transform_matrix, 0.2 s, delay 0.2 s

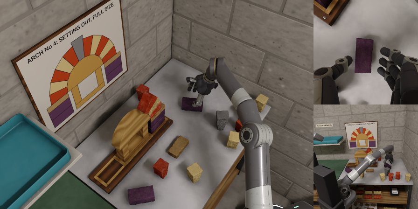R 823 -150 94, 26 19 -95, 87 -47 14, 71, tips 0 -48 175, 30 46 178, 0 46 178, -30 46 178. Base. Camera -118 476 1376, 59 -25 -77, -40 -92 -1
matrix: 0.422 0.869 0.259 0.823 0.859 -0.475 0.192 -0.150 0.290 0.141 -0.946 0.094; gripper: 0.071; thumb: 0.000 -0.048 0.175; index: 0.030 0.046 0.178; middle: 0.000 0.046 0.178; ring: -0.030 0.046 0.178
base: 0.000 0.000 0.000

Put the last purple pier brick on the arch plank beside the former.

matrix: 0.490 0.855 0.169 0.825 0.870 -0.492 -0.034 -0.143 0.054 0.164 -0.985 0.092; thumb: 0.000 -0.049 0.175
